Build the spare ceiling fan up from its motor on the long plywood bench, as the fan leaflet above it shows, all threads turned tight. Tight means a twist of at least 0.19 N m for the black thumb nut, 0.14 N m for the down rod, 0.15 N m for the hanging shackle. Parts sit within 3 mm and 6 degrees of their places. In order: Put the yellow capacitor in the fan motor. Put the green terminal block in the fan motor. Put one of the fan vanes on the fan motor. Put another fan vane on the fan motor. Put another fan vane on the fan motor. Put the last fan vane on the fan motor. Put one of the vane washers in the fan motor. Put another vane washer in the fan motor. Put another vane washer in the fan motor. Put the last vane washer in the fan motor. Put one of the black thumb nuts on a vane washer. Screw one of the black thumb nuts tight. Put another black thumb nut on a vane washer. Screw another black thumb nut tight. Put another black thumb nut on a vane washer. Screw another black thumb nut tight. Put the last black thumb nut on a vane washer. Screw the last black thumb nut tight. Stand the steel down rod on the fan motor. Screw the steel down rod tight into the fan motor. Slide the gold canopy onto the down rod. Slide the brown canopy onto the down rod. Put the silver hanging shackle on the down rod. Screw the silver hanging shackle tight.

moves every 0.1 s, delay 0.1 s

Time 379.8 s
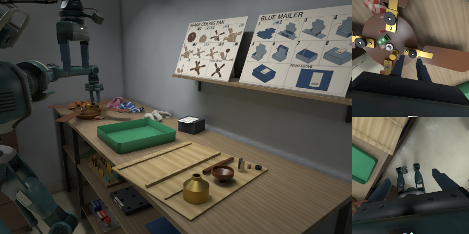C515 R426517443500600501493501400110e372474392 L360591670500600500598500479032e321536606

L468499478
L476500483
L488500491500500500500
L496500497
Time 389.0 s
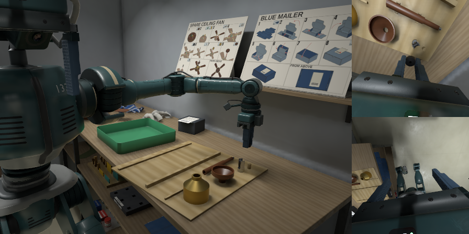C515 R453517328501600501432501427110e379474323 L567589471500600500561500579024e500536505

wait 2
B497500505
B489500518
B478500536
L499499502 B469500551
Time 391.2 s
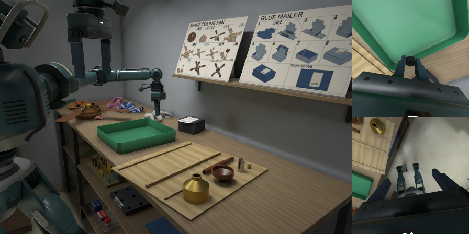C515 R452516402501600500482501402110e393474358 L471589584500600499509500600024e396536576

B490508521
B480514540
B471518555
B467520563
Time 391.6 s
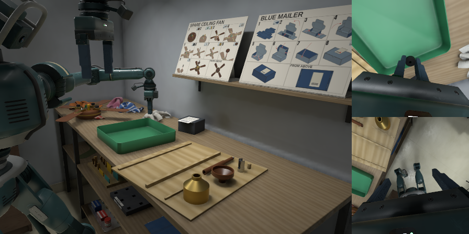C515 R451517415500600501490501401110e396474368 L455589597500600500501500600024e376536585

B467521563
B471519556
B478514543
B487508526
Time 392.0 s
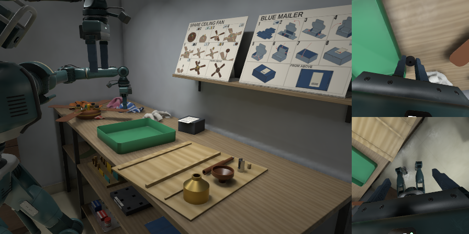C515 R443516442500600501507501400110e397474386 L414590623500600500483500599024e342536596

hold
hold
hold
hold
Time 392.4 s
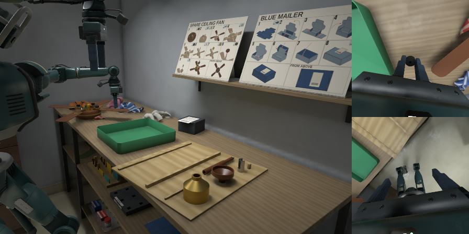C515 R442517446500600501510501401110e397474387 L408589626500600500481500598024e339536597

hold
hold
hold
L488499506500485500500
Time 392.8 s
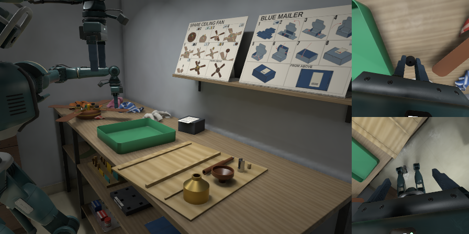C515 R442517446500600501510501401110e397474387 L408589625500600500481500598024e339536597

L475499513500468500500
L465499519500455500500
L461498521500449500500
L459498523500446500500
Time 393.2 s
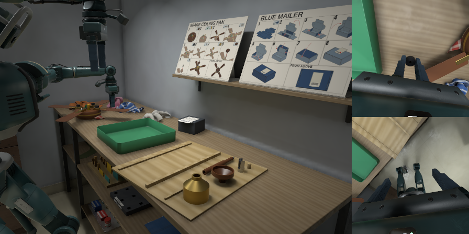C515 R442517446500600501510501401110e397474387 L399589630500600500444500583024e333535596

L458498523499445500500
L458498523499445500500e478500494
L458498523500445500500
L458498522500445500500
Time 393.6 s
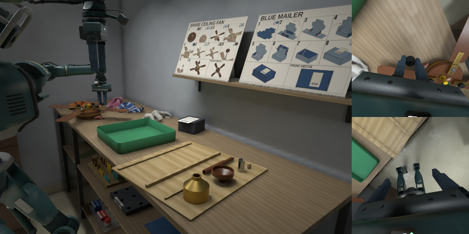C515 R442517446500600501510501401110e397474387 L379588641500600499400500507024e320534593

L458498522500445500500
L459499522500445500500
L459500523500445500500
L459501523500446500500
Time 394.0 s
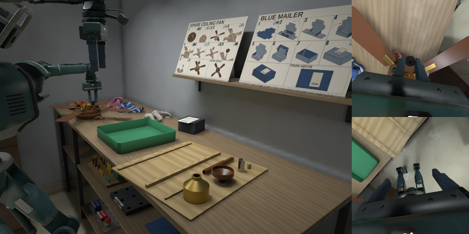C515 R442517446500600501510501401110e397474387 L364587649500600500420500440024e316532592

L460502521500448501500
L468505517500457501500e500503501
L478509512500470500500
L489510506500484500500
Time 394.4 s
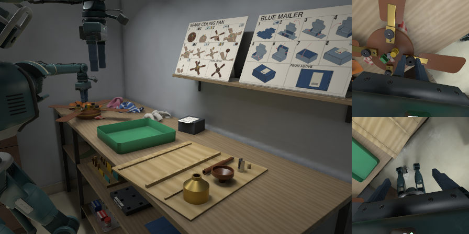C515 R442517446500600501510501401110e397473387 L346589659500600500486500401024e314533591

L495509502
hold
L501502500
L501500500
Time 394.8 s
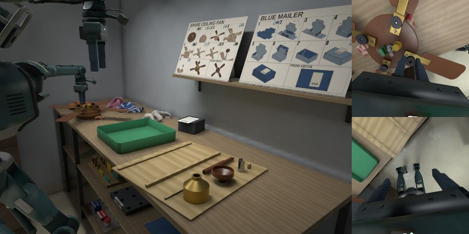C515 R442517446500600501510501401110e397473387 L344592660500600500495500400024e315533591

hold
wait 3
L501500500
hold
hold
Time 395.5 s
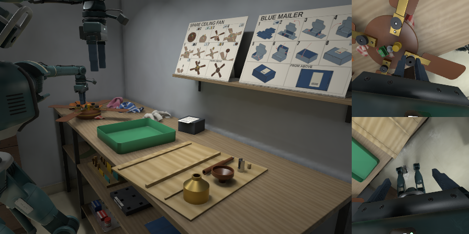C515 R442517446500600501510501401110e397473387 L345592660500600500495500400024e315533591

hold
L497502497500499500500
L493504495500498500500
L493507495500498500500
L496511497
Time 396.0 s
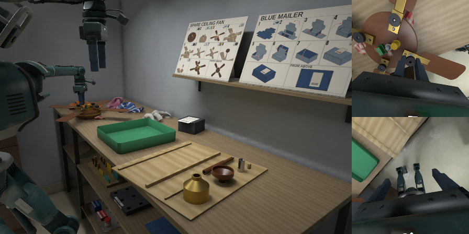C515 R442517446500600501510501401110e397473387 L343593658500600500497500400024e313533590

L499512499500499500500
L500511500
L500509500
L500507501
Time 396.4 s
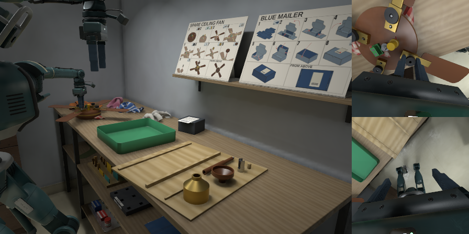C515 R442517446500600501510501401110e397473387 L342598658500600500498500400024e312534590

L501507501
hold
hold
L501501500500525500500
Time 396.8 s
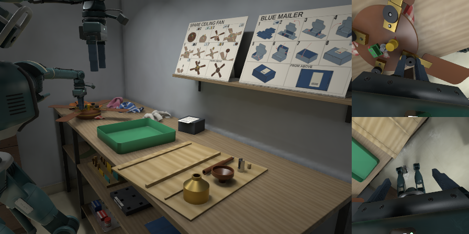C515 R442517446500600501510501401110e397473387 L342599658500600500498500400024e312534590

L501501500501550500500
L501501500501560499500
L501501500500561499500
L500501500500561500500
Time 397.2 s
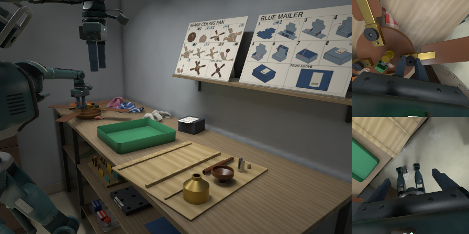C515 R442517446500600501510501401110e397473387 L342599658500600500428500431024e312534590

L500501500501561500500
L500501500500561500500e498504498
L500501500500561500500
L500501500500561500500
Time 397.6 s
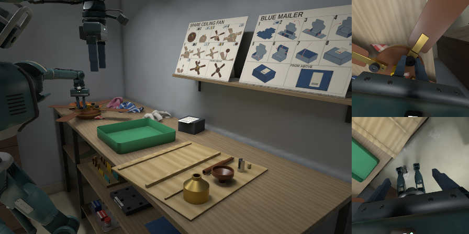C515 R442517446500600501510501401110e397474387 L342599658500600500400500501024e312535590

L500501500500561500500
L500501500500560500500
L500501500500560500500
L500501501501561500500
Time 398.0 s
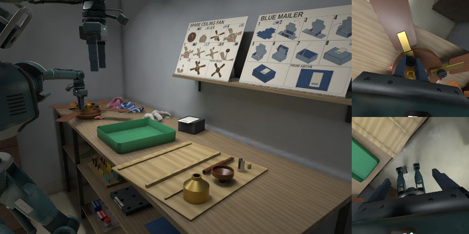C515 R442517446500600501510501401110e397474387 L342599658500600500446500584024e312536590

L500501501501561500500
L500501501500561500500
L500501501501561500500e499505501
L500501501501560500500
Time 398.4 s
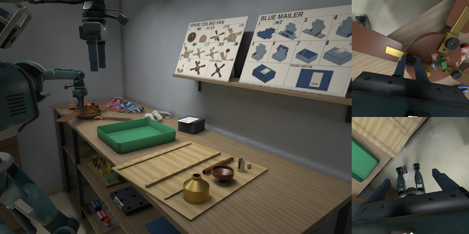C515 R442517446500600501510501401110e397474387 L342599658500600500532500595024e312537590

L500501501501560500500
L500501501501561500500
L500501501501561500500
L501501501501560500500
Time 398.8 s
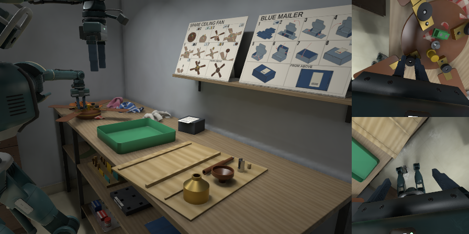C515 R442517446500600501510501401110e397474387 L342600658500600500594500535024e312537590

L501501501501556500500
L500501501500536500500
L500501501500514500500
hold
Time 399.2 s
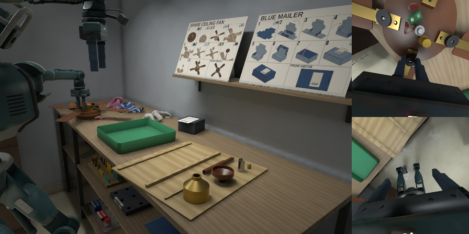C515 R442517446500600501510501401110e397474387 L342600658500600500598500482024e312537590

hold
L500501501500499500510
L500501501500499500508
hold
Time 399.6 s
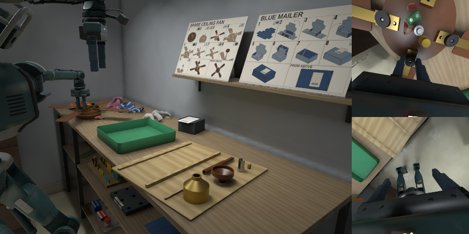C515 R442517446500600501510501401110e397474387 L342600658500600500598500482032e312537590

hold
L500499500501496500500
L500499500500475500500
L500500499500453500500
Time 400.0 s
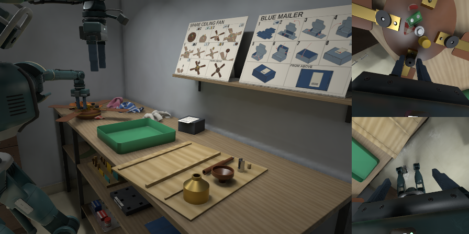C515 R442517446500600501510501401110e397474387 L342600658500600500600500496032e312537590

L500500499500442500500
L499500500500439499500e498502500
L500500500499439499500
L500500500499439500500
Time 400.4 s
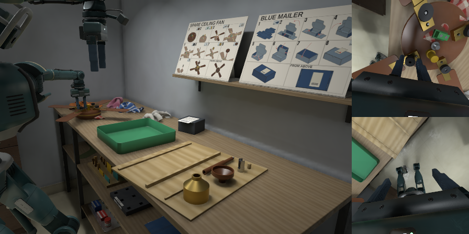C515 R442517446500600501510501401110e397474387 L342600658500600500575499566032e312537590

L500499500499439500500
L500499499500439500500
L500500499500439500500
L501500500500439500500
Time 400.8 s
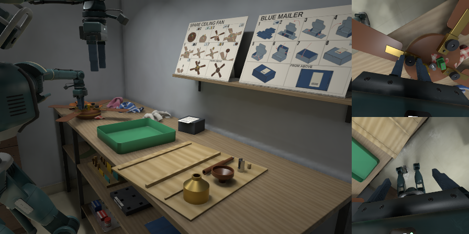C515 R442517446500600501510501401110e397474387 L342599658500600500484500599032e311536590

L501500500499439500500e501502501
L500500500499439500500
L500500500500439500500
L500500500500439500500
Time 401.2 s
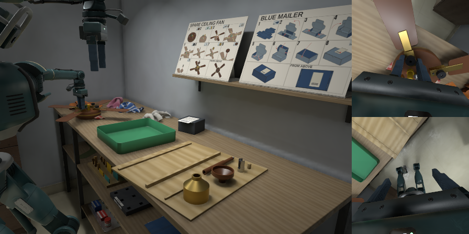C515 R442517446500600501510501401110e397474387 L342599658500600500413500550032e312536590

L500499500500439499500
L500500500500439499500
L500500500499439500500
L500500500499439500500
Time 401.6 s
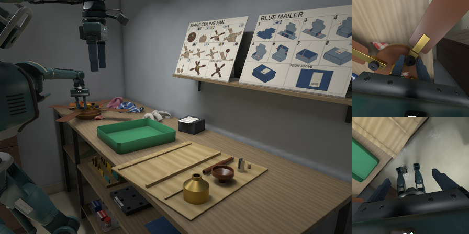C515 R442517446500600501510501401110e397474387 L342599658500600500403500474032e311535590

L500500500500439500500e500501501
L500500500500439500500
L500499500500439499500
L500499500500439500500
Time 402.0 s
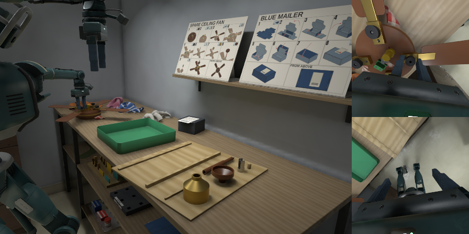C515 R442517446500600501510501401110e397474387 L342599658500600500470500405032e312535590

L500500500499439500500
L500500500499443500468
L500500500500464500500
hold
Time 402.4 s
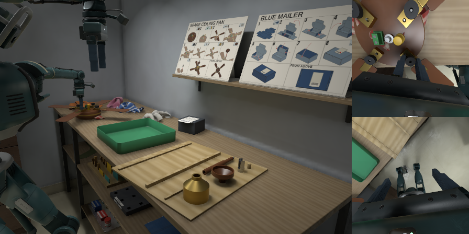C515 R442517446500600501510501401110e397474387 L342599658500600500543500410025e312533590

L500500500500498500500
L500500500500504500500
L500500500501525500500
L500500500501547500500
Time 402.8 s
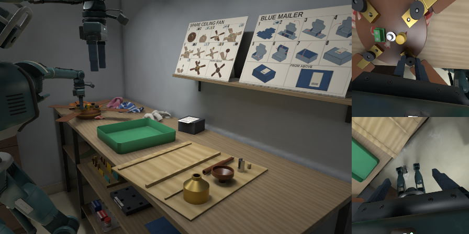C515 R442517446500600501510501401110e397474387 L342599658500600500532500405025e312533590

L500500500501558500500
L500500500501561500500e499505501
L500500500501561500500
L500500500501561500500
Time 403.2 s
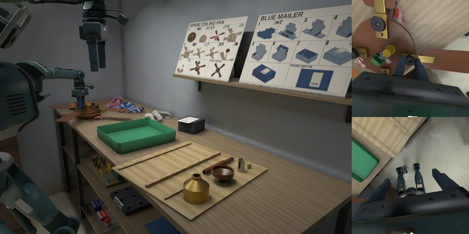C515 R442517446500600501510501401110e397474387 L342599658500600500448500415025e312535590

L500500501501561500500
L500500501501561500500
L500500501501561500500
L500500501501561500500
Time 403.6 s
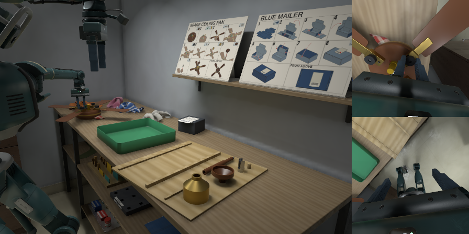C515 R442517446500600501510501401110e397474387 L342599658500600500401500487025e312535590

L500500501501561500500
L500500501500561500500
L500500501500561500500
L501500501501561500500e498504499
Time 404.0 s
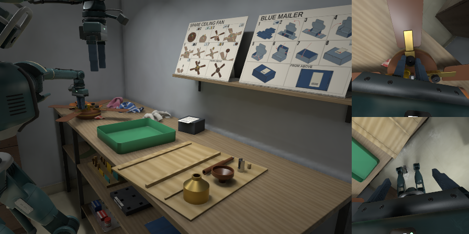C515 R442517446500600501510501401110e397474387 L342599658500600500428500569025e312535590

L501500501501561499500
L501500501500561499500
L501500501501561500500
L501500500501561500500
